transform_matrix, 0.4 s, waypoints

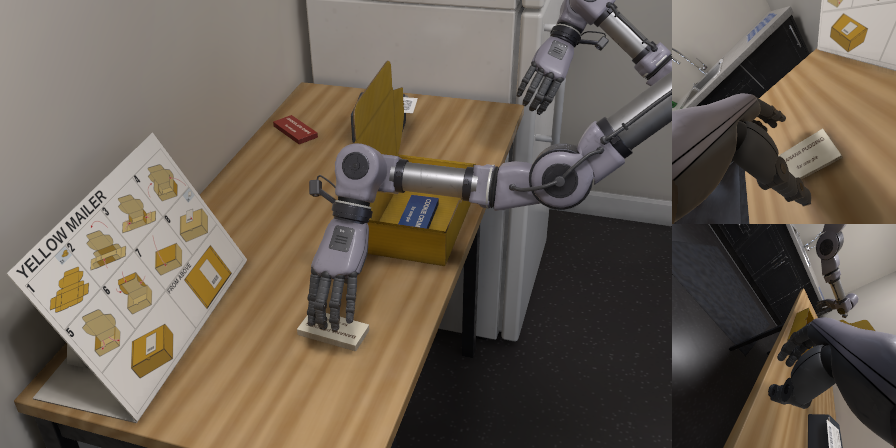R 489 -109 957, 34 20 -92, -30 95 9, 37, tips 15 21 124, 23 73 125, 5 73 126, -13 74 122, -34 74 109. L 518 640 925, 0 0 -100, 18 -98 0, 96, tips 15 12 123, 26 -106 124, 5 -106 125, -16 -106 122, -39 -101 104. Base. Camera -145 1473 1809, 50 -65 -57, -82 -57 -7
right matrix: -0.893 -0.301 0.335 0.489 -0.245 0.949 0.198 -0.109 -0.378 0.095 -0.921 0.957; gripper: 0.037; thumb: 0.015 0.021 0.124; index: 0.023 0.073 0.125; middle: 0.005 0.073 0.126; ring: -0.013 0.074 0.122; little: -0.034 0.074 0.109
left matrix: 0.983 0.184 0.004 0.518 0.184 -0.983 0.003 0.640 0.004 -0.002 -1.000 0.925; gripper: 0.096; thumb: 0.015 0.012 0.123; index: 0.026 -0.106 0.124; middle: 0.005 -0.106 0.125; ring: -0.016 -0.106 0.122; little: -0.039 -0.101 0.104
base: 0.000 0.000 0.000

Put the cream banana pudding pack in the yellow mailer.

right matrix: -0.894 -0.300 0.333 0.486 -0.245 0.949 0.199 -0.108 -0.376 0.096 -0.922 0.956; gripper: 0.039; thumb: 0.015 0.020 0.125; ring: -0.014 0.074 0.122; little: -0.033 0.074 0.109
left matrix: 0.985 0.174 0.001 0.516 0.174 -0.985 0.001 0.641 0.001 -0.001 -1.000 0.924; little: -0.040 -0.102 0.103
base: 0.008 -0.003 0.000
